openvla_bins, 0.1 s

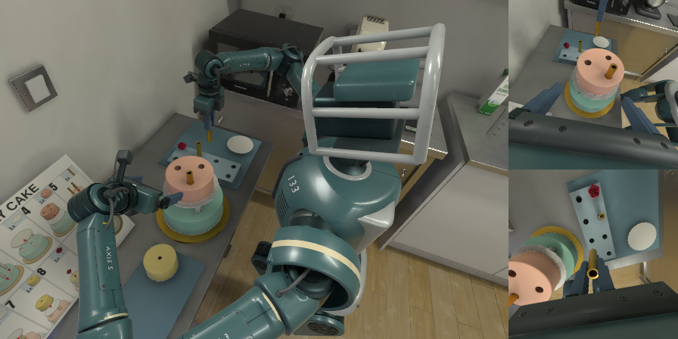R -148 -150 907, -11 67 73, 38 -65 66, 16. L -245 47 694, 22 -7 97, 92 34 -18, 110. Base. Camera 1642, 10 -68 -73

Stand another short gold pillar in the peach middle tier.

125 126 110 128 129 129 0 128 128 128 128 128 128 255 128 128 128
